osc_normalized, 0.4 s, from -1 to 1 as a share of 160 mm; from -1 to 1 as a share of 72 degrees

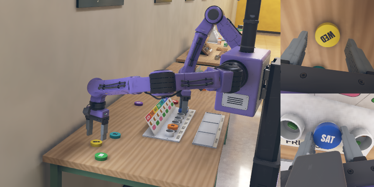R 378 -215 29, 0 -1 -100, 51 -86 1, 50. L 576 384 40, 0 0 -100, 98 -18 0, 70. Base. Camera -181 1675 660, 38 -88 -27, -91 -42 6

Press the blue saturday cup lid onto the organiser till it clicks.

[0.000, 0.000, 0.000, 0.000, 0.000, 0.000, 0.22, 0.000, -0.005, -0.042, 0.000, 0.000, -0.370, -0.49, 0.000, 0.000, 0.000]
